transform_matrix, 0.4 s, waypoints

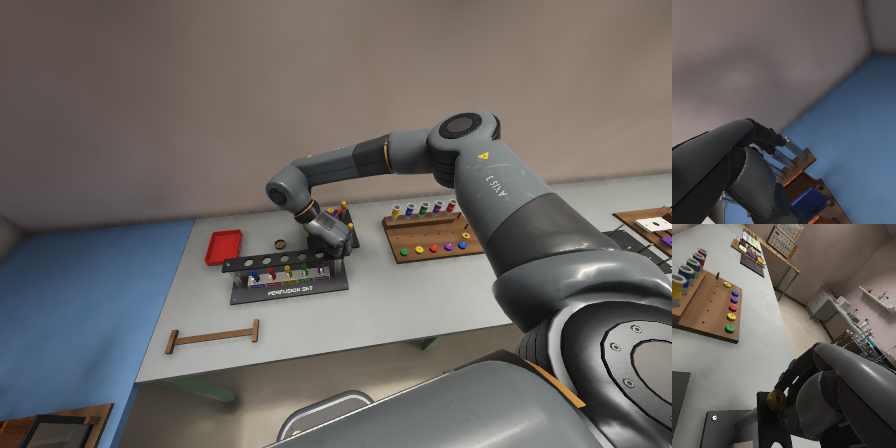R 472 -134 144, -5 -4 -100, -66 -75 6, 6, tips 9 36 121, 25 64 125, 6 52 121, -13 41 58. L 348 603 287, 0 0 -100, -23 -97 0, 96, tips 17 13 122, 29 -106 123, 6 -107 125, -18 -107 121. Base. Head -17 48. Camera 124 -23 651, 64 -20 -74, -30 -95 0
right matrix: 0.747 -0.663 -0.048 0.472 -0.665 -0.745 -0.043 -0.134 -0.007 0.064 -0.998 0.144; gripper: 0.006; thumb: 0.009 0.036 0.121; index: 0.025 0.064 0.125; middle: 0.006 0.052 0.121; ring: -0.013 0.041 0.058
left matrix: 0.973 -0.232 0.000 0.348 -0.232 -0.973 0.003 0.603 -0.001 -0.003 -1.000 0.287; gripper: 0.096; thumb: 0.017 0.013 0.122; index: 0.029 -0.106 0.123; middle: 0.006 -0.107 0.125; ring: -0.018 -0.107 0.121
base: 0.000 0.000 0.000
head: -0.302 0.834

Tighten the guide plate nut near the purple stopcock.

right matrix: -0.092 -0.994 -0.058 0.474 -0.996 0.092 0.003 -0.139 0.002 0.058 -0.998 0.142; gripper: 0.000; thumb: 0.020 0.063 0.110; index: 0.023 0.042 0.117; middle: 0.006 0.047 0.118; ring: -0.013 0.042 0.057
left matrix: 0.969 -0.247 0.001 0.349 -0.247 -0.969 0.009 0.603 -0.002 -0.009 -1.000 0.287
base: 0.000 0.000 0.001
